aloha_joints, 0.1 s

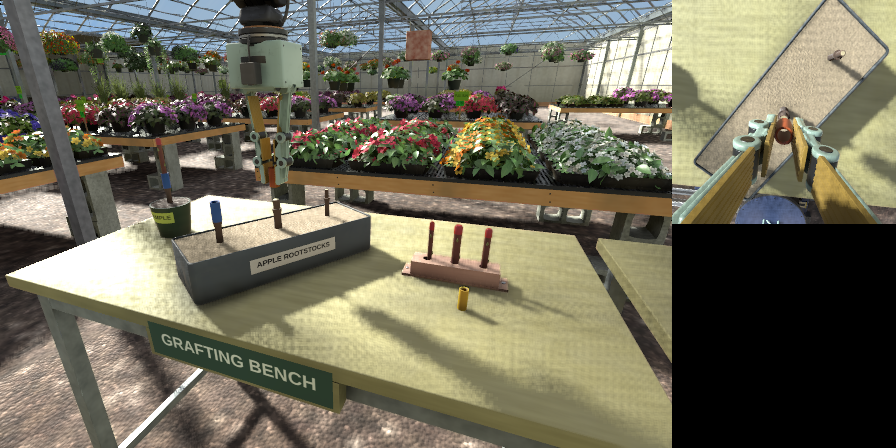R joints -3 49 75 0 57 2, 962 42 1011, -1 0 -100, 0 -100 0, 21. Torso joints 147. Camera 335 -364 1173, 86 37 -36, 39 -92 -2
[-0.044, 0.849, 1.306, 0.001, 0.993, 0.040, 0.12, 0.147]

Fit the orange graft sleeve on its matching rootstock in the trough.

[-0.044, 0.863, 1.324, 0.001, 0.955, 0.040, 0.00, 0.147]
